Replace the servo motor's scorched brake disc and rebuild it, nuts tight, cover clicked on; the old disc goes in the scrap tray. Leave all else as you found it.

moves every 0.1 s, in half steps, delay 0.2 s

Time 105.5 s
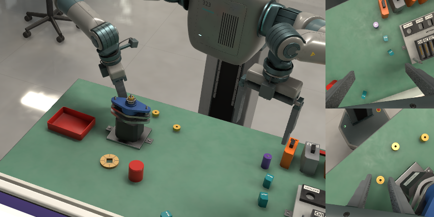C538 R488748573531595506519499402042e424675643 L581698485500600500583500444128e659652514

R501508496495588455500e473550620
R499506494488584458500e480544623
R499504492485576463500
R497502493485566470500
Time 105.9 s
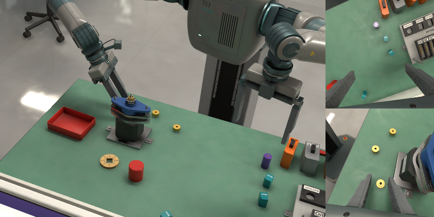C538 R488750572552583480465499406042e419684664 L581698486500600500583500444128e659651514

R495504494484552477500
R498514496490532486500
R498528499495516494500
R501536498
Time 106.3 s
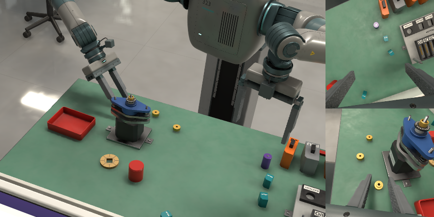C538 R487751571553572455435500424042e419689679 L581698486500600500583500444128e659651514

R502536501
R502528501
R500520503
hold
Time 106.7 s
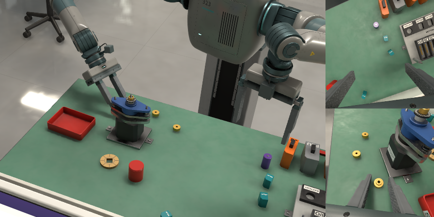C538 R487757571553571453434500425042e419692679 L581698486500600500583500444128e659651514

R502502501500500500475
hold
hold
hold
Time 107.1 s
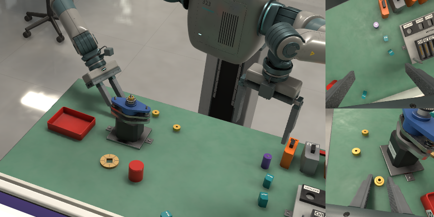C538 R487759571553571453434500425025e419693679 L581698486500600500583500444128e659651514

R500498503
R500498503500500500492
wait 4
R502490501e499490494
R499482502500498503500
R484476506508492513500
R466474513519484525500
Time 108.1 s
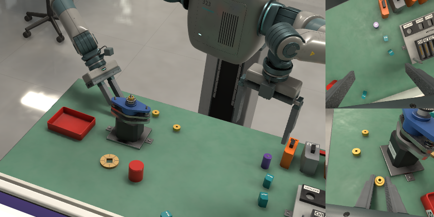C538 R487758571553571453434500425025e419692679 L581698486500600500583500444128e659651514

R446476518530474541500
R432480524538468554500
R423484527541462567500e513418390
R417488528539458576500e523412380
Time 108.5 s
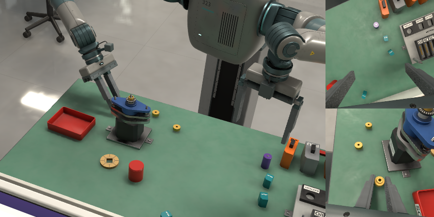C538 R479754574542586471445499417025e419683671 L581698486500600500583500444128e659651514

R415490528538456585500
R417494528535456590500
R424498525528456593500
R432502521521456593500
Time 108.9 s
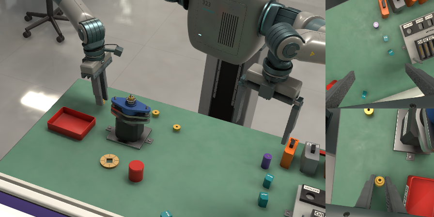C538 R465753578500600499468499405025e423669651 L581698486500600500583500444128e659651514

R443506519513458587500e549470391
R455508515507462581500
R469508510502466567500
R481508506499472553500
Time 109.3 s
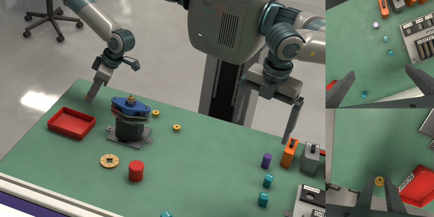C538 R454754582449586503494500400025e430663632 L581698486500600500583500444128e659651514

R491512503499482533500
R497518505
R498518503
R500516503
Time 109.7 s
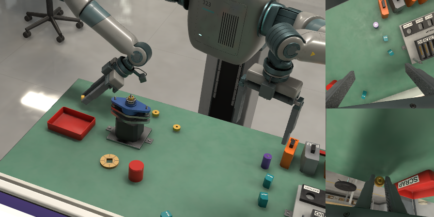C538 R452756582430571495507500400025e435665622 L581698485500600500583500444128e659651514

R500510503
R500506503500500500517
hold
hold
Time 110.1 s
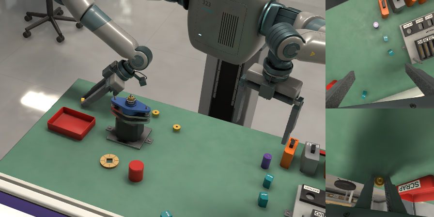C538 R452759582429571495507500400037e436667621 L581698486500600500583500444128e659651514

hold
hold
hold
R500486503
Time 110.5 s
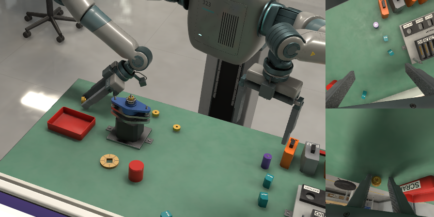C538 R452759582429571495507500400042e436667621 L581698486500600500583500444128e659651514

R500474503500500497500
R499464502501500484500
R498462503504500466500
R496470502503502446500
R498478503504500432500
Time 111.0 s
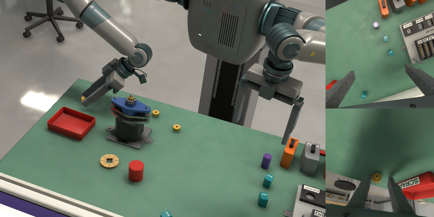C538 R452755582433574496507500400042e433663627 L581698485500600500583500444128e659651514

R499484502505500423500
R500484500505500423500
R501484498503500429500
R501484498501500442500e480522571
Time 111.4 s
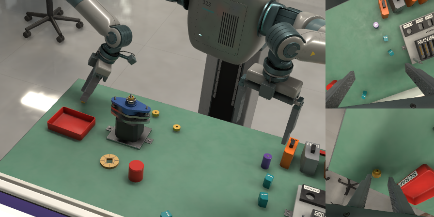C538 R451751582468595499506501400042e424662651 L581698486500600500583500444128e659651514

R502488501501500464500
R502492501
hold
hold
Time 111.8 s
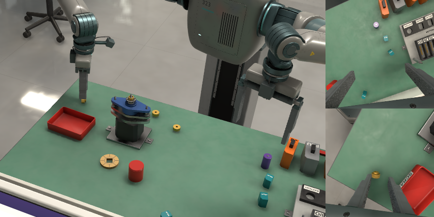C538 R451749582499600500506500400042e421664660 L581698486500600500583500444128e659651514

hold
R499502504501498488500
R501504506501498474500
R500506507503498458500
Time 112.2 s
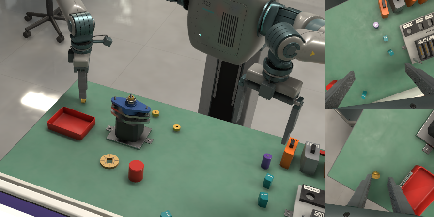C538 R451749582500600500506500400042e421665661 L581698486500600500583500444128e659651514

R500506507504496449500
R499506509505496440500
R500504510505496437500
R500504510506496439500
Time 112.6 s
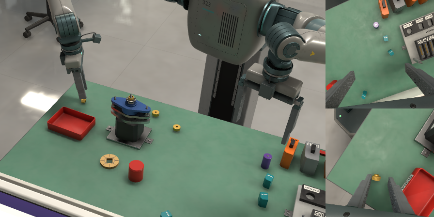C538 R451750583525597502508500400042e420672665 L581698486500600500583500444128e659651514

R499502509507496441500
R500500507507496449500
R498502506504496459500e503538468
R499512504501498474500
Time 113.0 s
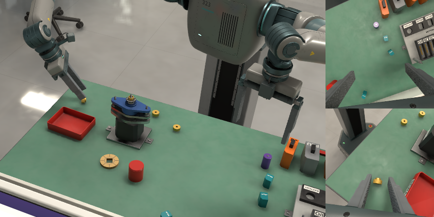C538 R451751584558581507511500401042e419682663 L581698486500600500583500444128e659651514

R501526506
R502534504
R502536501
R502528501502500501500
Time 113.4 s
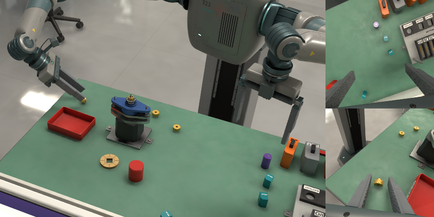C538 R451753585570571508512499401042e419686661 L581698486500600500583500444128e659651514

R502520501
hold
R500504503500500500475
hold
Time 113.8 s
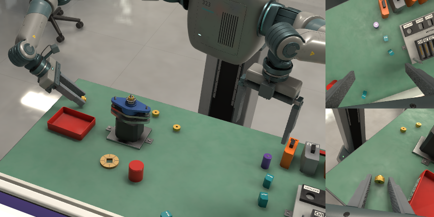C538 R451759585570571509512500401042e420688660 L581698486500600500583500444128e659651514

hold
hold
hold
R502498501499500502492
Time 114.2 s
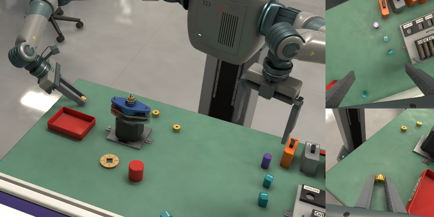C538 R451759585570571509512500401025e420688660 L581698486500600500583500444128e659651514

hold
hold
hold
hold
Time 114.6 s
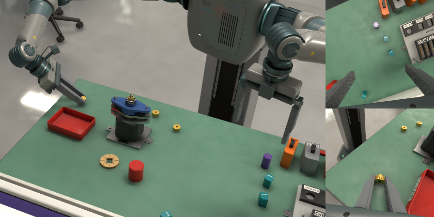C538 R451759585570571508512500401025e420688661 L581698486500600500583500444128e659651514

hold
R500498500
R501498498
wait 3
R500490503
R500482503499500502500
R502476501497500515500
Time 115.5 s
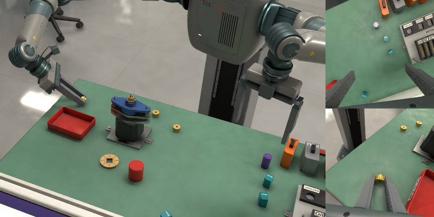C538 R451759585570571508512500401025e420688660 L581698486500600500583500444128e659651514

R501474498495500531500
R501476498495500550500
R501480496493500563500e501426513
R499484494491500576500e504424505
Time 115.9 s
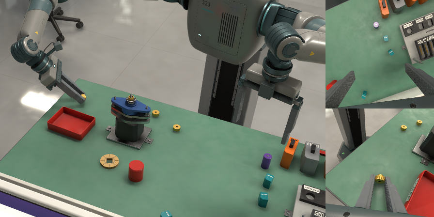C538 R451755585561579507512500401025e419682663 L581698486500600500583500444128e659651514

R499486494488500584500e509424487
R499490494487500588500e515430464
R499494494488500591500
R499500492488500591500
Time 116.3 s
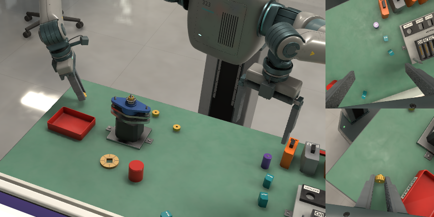C538 R450753584519598503512500401025e420669663 L581698486500600500583500444128e659651514

R499502492489500590500
R499506492488500584500
R500506493488500577500
R500508493489500565500
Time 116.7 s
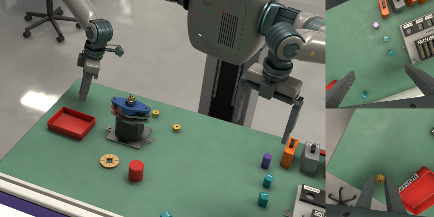C538 R450754582465594497512501401025e426661645 L581698486500600500583500444128e659651514

R502506494491500552500
R501512498494500533500
R499516502
R499518504
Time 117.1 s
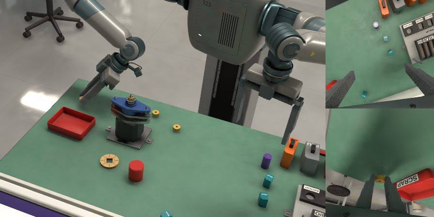C538 R450755581433573492512500401025e434664625 L581698485500600500583500444128e659651514

R498516503
hold
R500506503500500500517
hold
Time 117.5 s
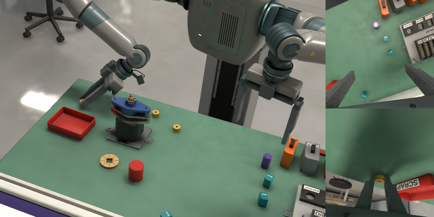C538 R450758581430571491512500401025e434667623 L581698486500600500583500444128e659651514

R500500503
hold
hold
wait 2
R499490502
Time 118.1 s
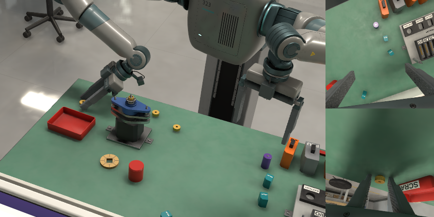C538 R450759581430571491512500401042e434667623 L581698486500600500583500444128e659652514

R499482502501500498500
R499476502504500483500
R500476503505500465500
R500478503506500446500e454464612
R501484506508500432500
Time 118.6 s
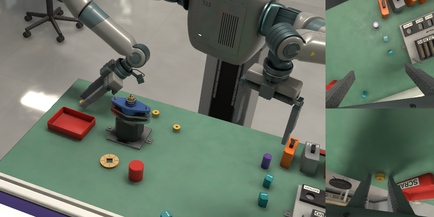C538 R450756581433574492512501401042e432664629 L581698485500600500583500444128e659652514

R503484502508500425500
R504484501508500422500
R506482499508500430500
R503484500506500443500
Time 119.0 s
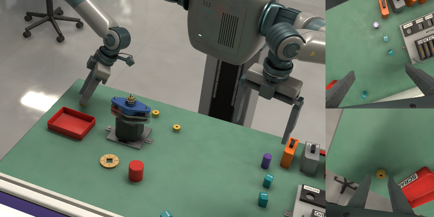C538 R450753581468595497512501401042e424661651 L581698486500600500583500444128e659652514

R503488500504500463500
hold
hold
hold
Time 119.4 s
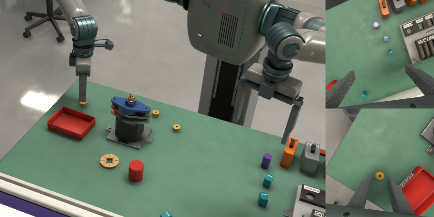C538 R451751581499600500512500401042e422665659 L581698486500600500583500444128e659652514

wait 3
R500498503
R500500503
hold
R500500503
hold
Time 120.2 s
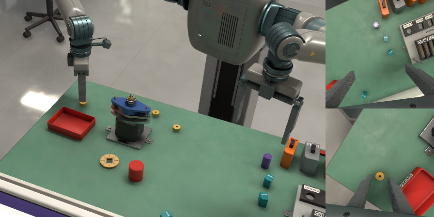C538 R451751581500600500512500401042e422665659 L581698486500600500583500444128e659652514

R500498503
hold
R502492501500500500535
R506482499500502500500
R513460492500504500500
R527438482500508500500
R541416470500512500500e519450462
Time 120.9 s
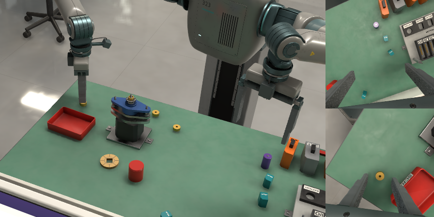C538 R451750581500600500511500401077e422664659 L581698486500600500583500444128e659652514

R556402458500516500500e528438446
R564396450500518500500e535434436
R572396445500522500500e539436430
R574400442500526500500e545436429
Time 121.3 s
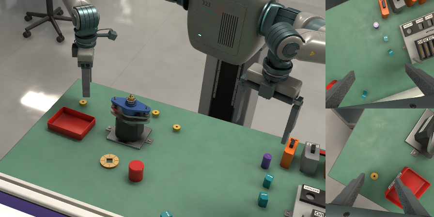C538 R458735575500600500504500400077e426654651 L581698486500600500583500444128e659652514

R580404438500530500500
R583414436500530500500
R590422431500530500500
R589442433498526499500
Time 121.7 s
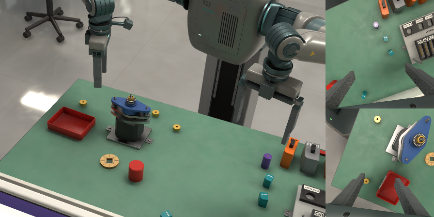C538 R471718564500600500488500401077e435642638 L581698486500600500583500444128e659651514

R586468433498522499500e564470418
R574506442498518499500
R562544453500516500500
R545576468500512500500
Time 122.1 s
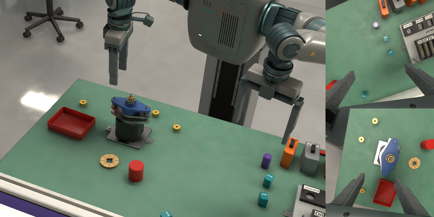C538 R487709552500600500472500404077e445636624 L581698485500600500583500444128e659652514

R527598479498508499500
R511600491
R503592500e493544478
R500570503e496532485
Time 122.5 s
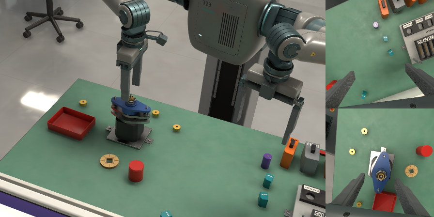C538 R494722545500600501466501406077e448643615 L581698485500600500583500444128e659651514

R500548503e498524489
R500528503e499520492
hold
hold
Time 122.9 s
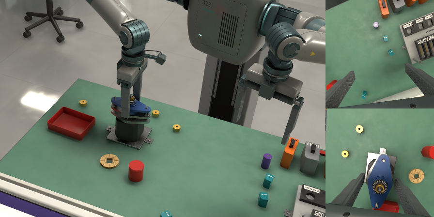C538 R494735545500600500465500406077e447647613 L581698486500600500583500444128e659652514

hold
R500498503500500500473
hold
hold
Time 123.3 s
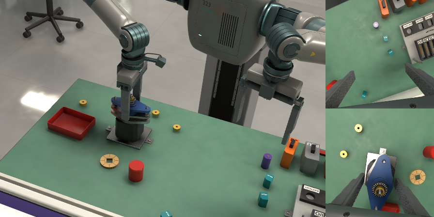C538 R494736545500600500465500406077e447648613 L581698486500600500583500444128e659651514

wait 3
R500490503
R500480503
R500460503
R500438503
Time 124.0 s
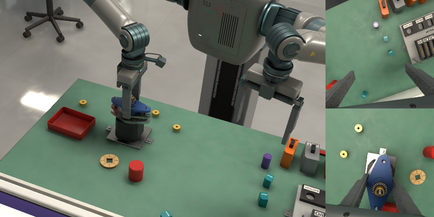C538 R494736545500600500465500406058e447648613 L581698485500600500583500444128e659652514

R499424504
R500416503
R498422503
R500432503
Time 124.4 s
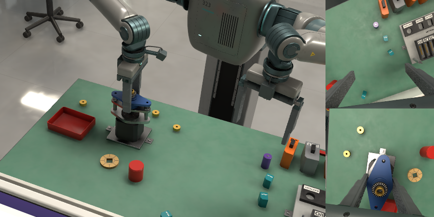C538 R494726545500600500465500406058e448643615 L581698486500600500583500444128e659651514

R500450503
R500466503
R500480503
R500488503
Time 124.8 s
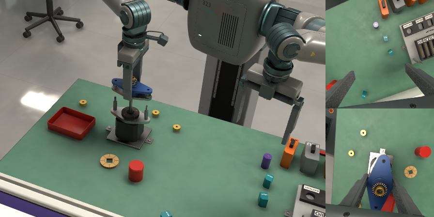C538 R494716545500600500465500406058e449639617 L581698485500600500583500444128e659651514

hold
hold
R499494504
hold
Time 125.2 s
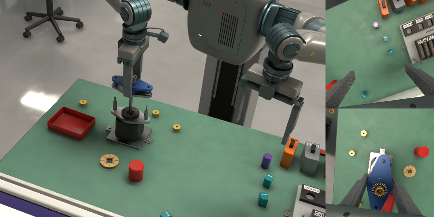C538 R494715545500600500465500406058e449638617 L581698485500600500583500444128e659651514

hold
hold
R499494504
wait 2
R499486504
R497478508
R495468518e497484515
R489466534499500502500e489480529
R480474557e475484546
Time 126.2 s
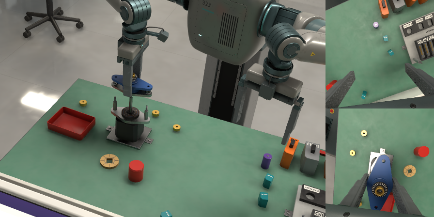C538 R494713546500600500465500406058e449637618 L581698485500600500583500444128e659651514

R473490577e463494560
R467512589e453506567
R468530592e450518568
R469550586e450530561
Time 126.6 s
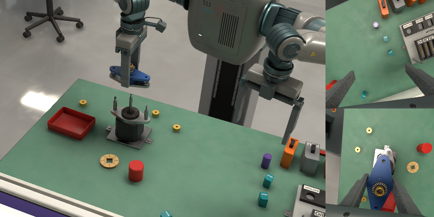C538 R491711555499600499465499406058e443635628 L581698485500600500583500444128e659651514

R472564578e456536552
R476576569e461540541
R480582560e465544532
R483588549e469550520
